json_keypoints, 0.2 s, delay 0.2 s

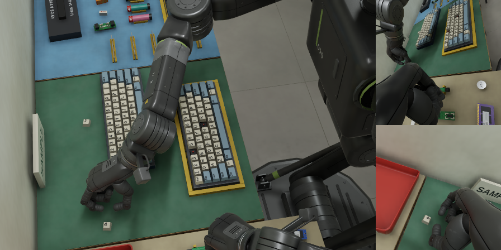R 583 177 34, 4 33 -94, 99 -14 -1, 9, tips 17 30 106, 18 64 108, 7 43 74, -9 40 66, -21 39 59. L 349 318 74, 0 -1 -100, -50 87 -1, 0, tips 21 -44 80, 17 -47 124, 6 -44 74, -10 -40 66, -23 -39 60. Base. Camera 499 738 1115, -9 -57 -82, -99 17 -1
{"right": {"points": [578.6, 138.0, 147.5, 569.2, 179.2, 34.3, 597.5, 175.2, 34.1], "thumb": [17.3, 30.2, 106.1], "index": [17.7, 64.1, 107.9], "middle": [6.5, 43.4, 74.2], "ring": [-9.4, 39.9, 65.8], "little": [-20.9, 38.8, 59.5]}, "left": {"points": [348.5, 318.7, 193.6, 343.5, 326.2, 73.6, 353.5, 308.9, 73.7], "thumb": [21.4, -44.5, 80.3], "index": [17.2, -47.4, 124.4], "middle": [5.7, -43.8, 73.9], "ring": [-9.8, -39.9, 65.8], "little": [-22.5, -38.9, 59.6]}, "base": [0.0, 0.0, 0.000]}

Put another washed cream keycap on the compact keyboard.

{"right": {"points": [585.3, 145.8, 145.8, 578.6, 188.3, 32.8, 606.7, 183.2, 32.9], "thumb": [17.3, 30.3, 106.1], "index": [17.0, 64.1, 107.8], "middle": [6.5, 43.4, 74.3], "ring": [-9.5, 39.8, 65.7], "little": [-20.7, 38.8, 59.5]}, "left": {"points": [349.7, 317.4, 194.1, 344.8, 325.4, 74.0, 354.8, 308.0, 74.1], "thumb": [21.0, -44.3, 80.8], "index": [17.1, -47.1, 124.4], "middle": [5.7, -43.9, 73.9], "ring": [-9.4, -39.8, 66.0], "little": [-22.5, -38.9, 59.5]}, "base": [-0.1, 0.1, 0.000]}
